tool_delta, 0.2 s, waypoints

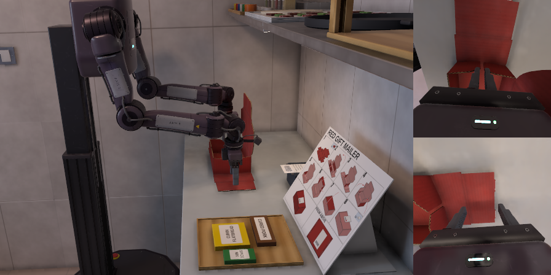R 87 635 1382, 1 100 7, 6 7 -100, 74. L 72 609 1745, 1 100 0, 100 -1 6, 11. Base. Camera 680, -1 33 95, 100 3 0

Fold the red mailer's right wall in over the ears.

R505502527500500500501 L501498513501500501505 B500500500
